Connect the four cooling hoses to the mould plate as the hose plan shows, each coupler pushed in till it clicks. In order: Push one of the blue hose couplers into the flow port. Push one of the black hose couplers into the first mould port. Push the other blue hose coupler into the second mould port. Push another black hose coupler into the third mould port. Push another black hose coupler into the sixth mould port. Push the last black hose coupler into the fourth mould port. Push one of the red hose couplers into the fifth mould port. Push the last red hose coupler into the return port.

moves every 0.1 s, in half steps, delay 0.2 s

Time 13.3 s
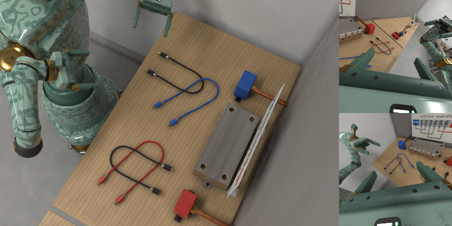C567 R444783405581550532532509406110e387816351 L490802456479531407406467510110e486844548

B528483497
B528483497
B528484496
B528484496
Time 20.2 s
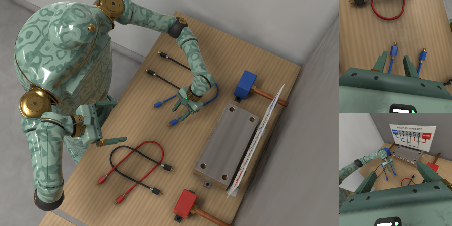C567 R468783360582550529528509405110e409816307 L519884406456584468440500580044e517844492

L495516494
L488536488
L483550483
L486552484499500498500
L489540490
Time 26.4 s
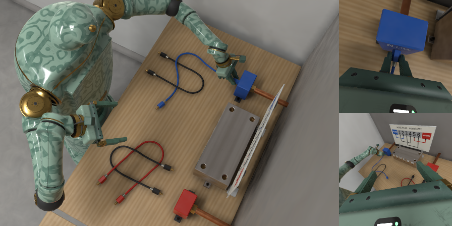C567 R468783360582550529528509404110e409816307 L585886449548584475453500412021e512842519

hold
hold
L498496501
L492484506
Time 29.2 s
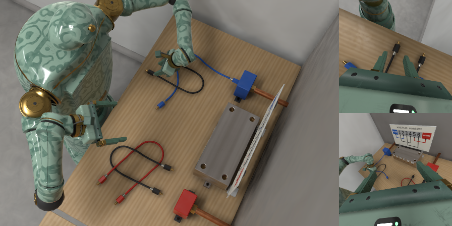C567 R468783360582550529528509404110e409816307 L496881461451585520537500593044e515829523

hold
hold
hold
L493518503
L485538507
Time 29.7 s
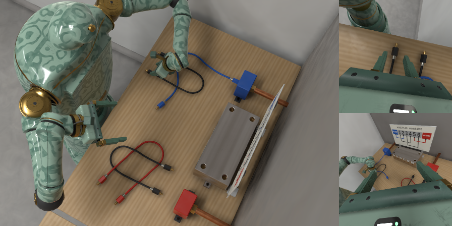C567 R468783361582550529528509404110e409816307 L493883462454585526549500587044e517829519

L483552510498500501500
L483554510
L487540506
L495524503500498500460
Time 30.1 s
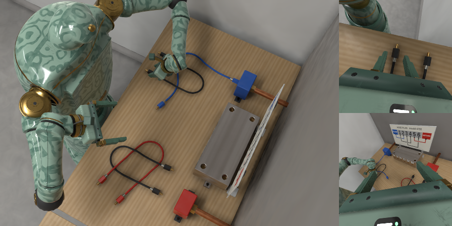C567 R468783360582550529528509405110e409816307 L492889463454585526549500587044e515833520

L498510501500498500460
L498502501500500500474
hold
L500500500500498500500
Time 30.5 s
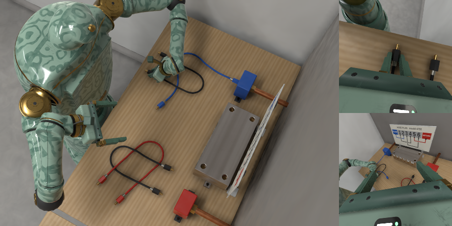C567 R468783360582550529528509405110e409816307 L489897464453584526548500588021e514835521

L501488497500490500500
L504470494499480498500
L511448486499462498500
L519434478500442500500
L530434469501428502500e482492537
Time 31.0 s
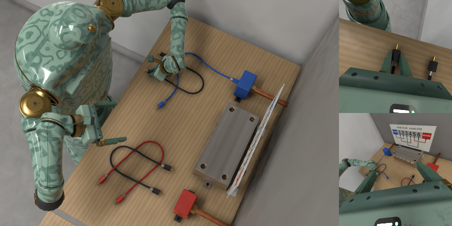C567 R468783360582550529528509405110e409816307 L490894463452585522541500591021e514834523

L539440460503420501500
L546450457502416499500
L551460452500416500500
L558472449500414500500
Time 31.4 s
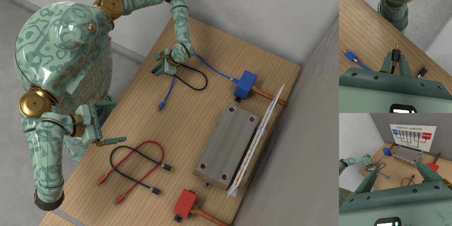C567 R468783361582550529528509405110e409816307 L496880456447585496492500600021e510832530

L563484446500414500500
L567494445499414498500
L570498446501414497500
L570500447501414497500
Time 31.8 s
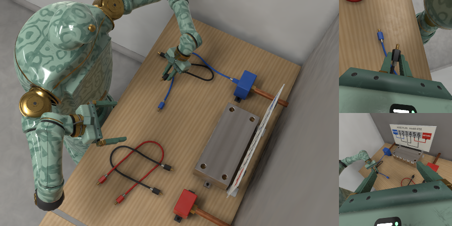C567 R468783361582550529528509405110e409816307 L508873445459585465434499575021e508833533

L571502449499414498500
L571502449499414498500
L573502453501412497500
L574506455501412497500e513536443
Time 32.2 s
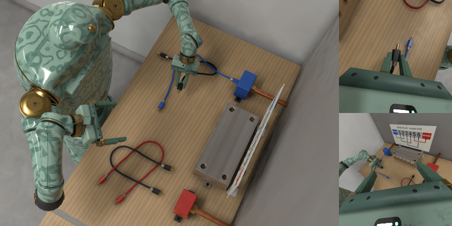C567 R468783361582550529528509404110e409816307 L524873434488585448402499520021e508837531

L571514458501412497500e513540432
L567524460501414497500e517528428
L562530462502418499500e528500427
L555536466502428499500e542462434
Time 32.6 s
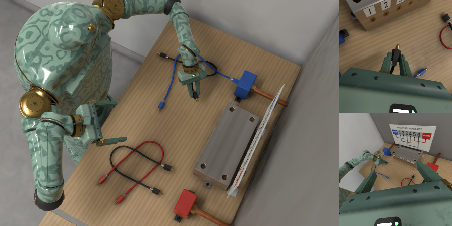C567 R468783361582550529528509404110e409816307 L539875424522585452410499457021e510844520

L548538471501442497500e546440441
L536530483501460497500e533452456
L523520492502478499500e517474470
L507510497502490499500e506490484
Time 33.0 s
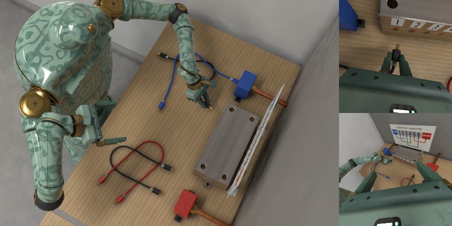C567 R468783360582550529528509404110e409816307 L552882417543585470444499417021e518839506

hold
L498500501
L500500500
L502500499
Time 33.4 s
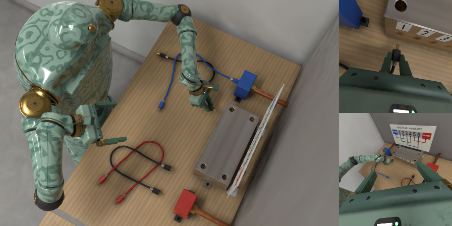C567 R468783360582550529528509405110e409816307 L555885416547585475454500411021e520835501

L511498495e505490496
L519500489e508482489
L525500486e510478484
L526500486499502498500e508480483
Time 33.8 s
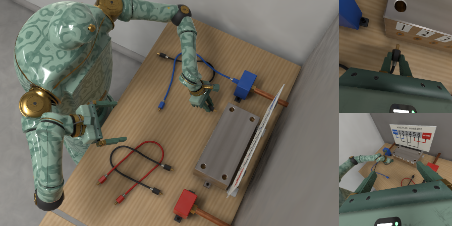C567 R468783361582550529528509404110e409816307 L556885415547585475454500411021e520835501

L524498489e504488485
L520498491e502496486
L519498489
L523500487500500500500
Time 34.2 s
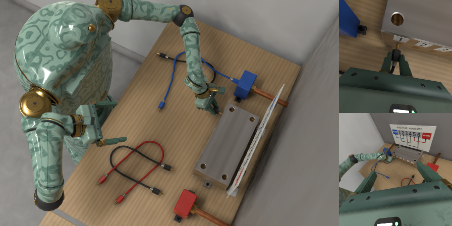C567 R468783360582550529528509405110e409816307 L562886412547585475453500412021e522831497

L525500486
L526502486
L530502484
L532502483
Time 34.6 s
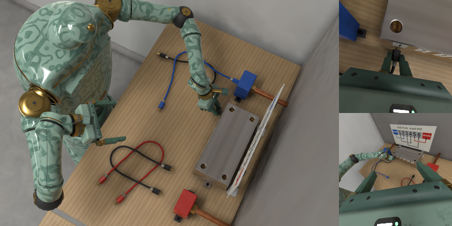C567 R467782361582550529528509405110e409816307 L564885411546586476453500412021e522830495

L532500483
L525500488
L516500492
L507500497
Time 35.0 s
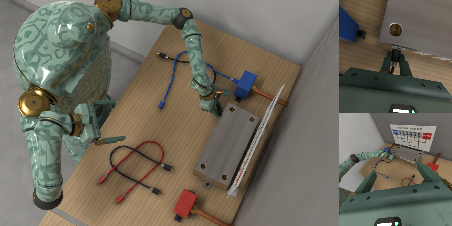C567 R467782361582549529528508404110e409816307 L565885411545586476454500411021e522830493

L498500501
L490498502
L490498502
L490498502
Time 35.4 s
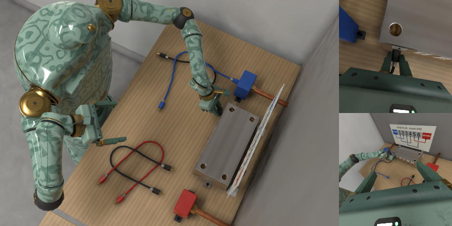C567 R468783360582550529528509404110e409816307 L565886411546585475453500412021e523830494

hold
hold
L497498499
L505498496500500500523
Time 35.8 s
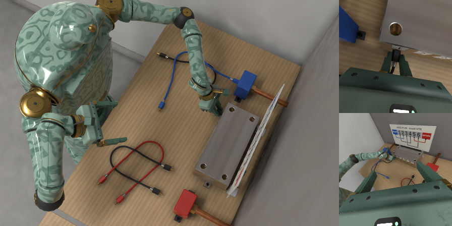C567 R468783360582550529528509404110e409816307 L565886411547585475453500412021e522831495

L506498495
hold
hold
L497496503
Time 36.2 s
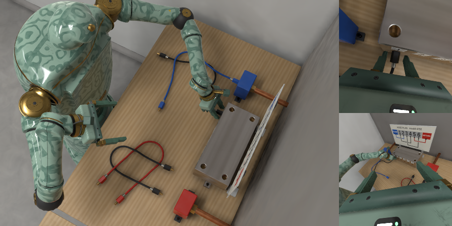C567 R468783360582550529528509405110e409816307 L566885410547585475453500412044e522831494

L492486506
L485474509
L471454513500502500500
L456436520500508500500
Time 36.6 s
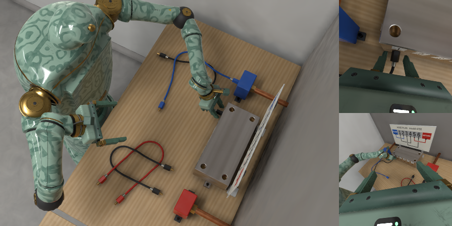C567 R468783360582550529528509405110e409816307 L565884411547585475453500412044e522830495

L440432523500526500500
L423440525500544500500
L409456522501564502500
L398470523501580502500
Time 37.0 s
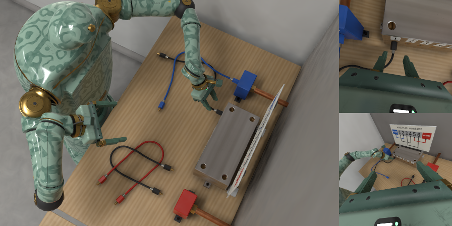C567 R468783360582550529528509405110e409816307 L554871415544584469442500419044e523824503

L390486525500586500500
L387500526500586500500
L387520526499584503500
L391540526499582503500
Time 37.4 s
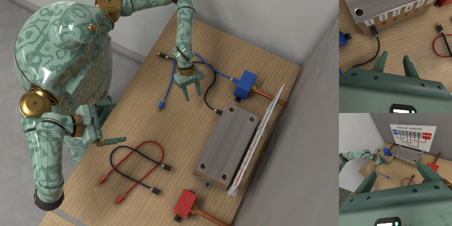C567 R468783361582550529528509405110e409816307 L532866420520585451407501464044e519821518

L404558525499576503500e488510521
L418570523499568503500
L442558518499550503500
L462540513501532502500
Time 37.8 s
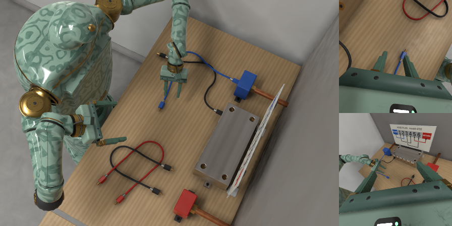C567 R468783361582550529528509405110e409816307 L510876425490585448402501520044e515822526

L481520507500516500500
hold
hold
hold
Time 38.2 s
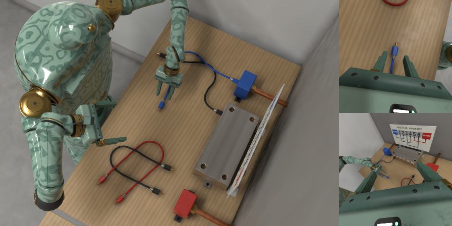C567 R468783360582550529528509405110e409816307 L504883428479585451409501540044e515825526

L496516491
L494536483501500502500
L494548478
L493552479
L494540487
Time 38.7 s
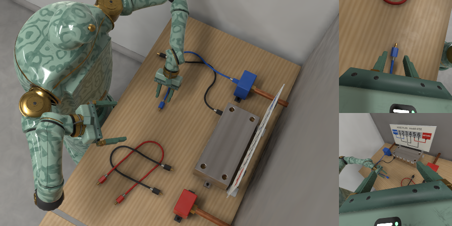C567 R468783361582550529528509404110e409816307 L503887426478585451408500540044e515827524

L497522495500500500460
L499510498500500500460
L498502501500500500471
hold
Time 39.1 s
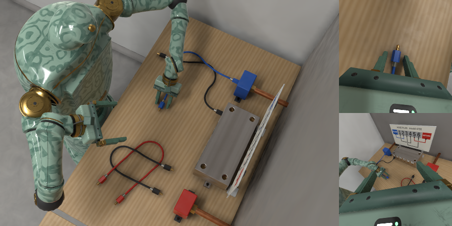C567 R468783360582550529528509404110e409816307 L502896423478585452409499541029e516832520

L500498500500498500500
L504486498500492500500
L509466496500484500500
L524434489501468497500
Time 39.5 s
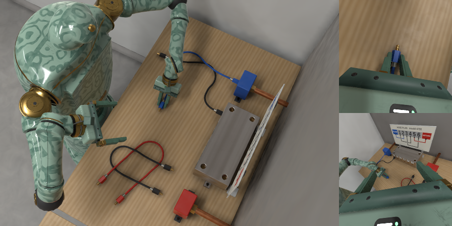C567 R468783360582550529528509404110e409816307 L502896422479585451408499539021e516832520

L541410483501450497500
L560400477500432500500
L577404471500420500500
L593428463502414499500e526474451
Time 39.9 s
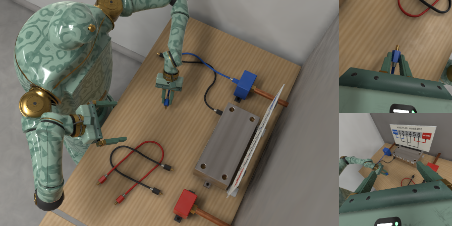C567 R468783360582550529528509405110e409816307 L507883420491585448402500517021e517828521

L602464459502412499500e527484430
L605510460499410498500
L602550464499412498500
L585570469502428499500e508526417
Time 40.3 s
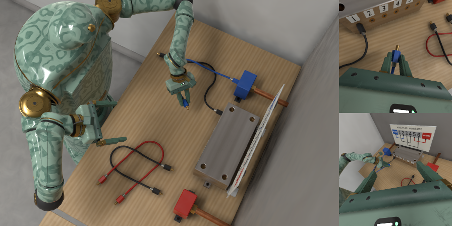C567 R468783360582550529528509404110e409816307 L529868412526585455414499449021e521823511

L566572476502444499500e506508427
L543556484501464497500e504494447
L524534491501482497500e503490468
L510518498e502494486
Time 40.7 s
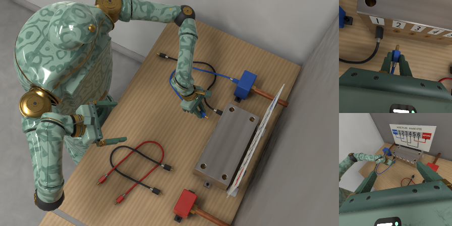C567 R468783360582550529528509404110e409816307 L547882405545585473449500414021e523827494

L503506501500498500500
hold
hold
L509500496e501492493
